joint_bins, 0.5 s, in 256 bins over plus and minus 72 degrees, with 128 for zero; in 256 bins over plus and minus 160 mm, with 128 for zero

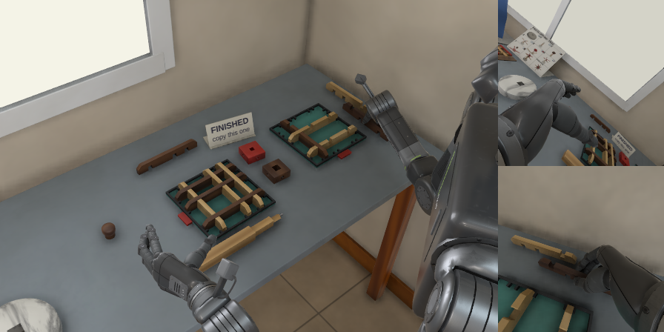R joints 3 15 49 87 -21 -64 84, 277 -693 26, 42 -23 -88, -49 -87 0, 7, tips 15 38 125, 22 61 124, 4 60 124, -10 40 66, -21 39 60. L joints 6 25 -10 117 -132 33 -121, 491 120 278, 35 -91 -22, -93 -33 -13, 96, tips 15 12 123, 21 -106 124, 4 -106 125, -13 -107 122, -28 -104 102. Torso joints 367. Base. Camera 151 652 1057, 26 -67 -69, -93 -38 2

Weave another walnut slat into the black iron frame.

130 130 129 139 131 116 121 0 128 128 128 128 128 128 128 128 128 128 128 128 128 128 128 128 128 128 128 128 128 128 255 128 128 128 128 128 128 128 128 128 128 128 128 128 128 128 128 128 128 128
